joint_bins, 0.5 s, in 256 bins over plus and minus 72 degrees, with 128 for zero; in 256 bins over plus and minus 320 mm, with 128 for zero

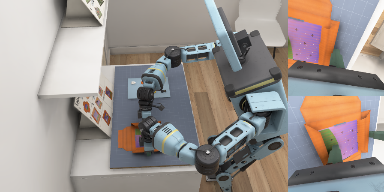R joints 113 3 -96 66 -78 61 -124, 560 106 27, -1 43 -90, -3 90 43, 0. L joints 111 43 -89 90 84 -88 50, 555 257 30, 1 4 -100, -3 100 4, 0. Torso joints 407. Base. Camera 571 1129 1279, 0 -72 -70, -100 3 -2

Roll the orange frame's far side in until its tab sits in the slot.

128 128 128 128 128 128 128 0 133 117 123 126 126 120 137 0 128 128 128 128
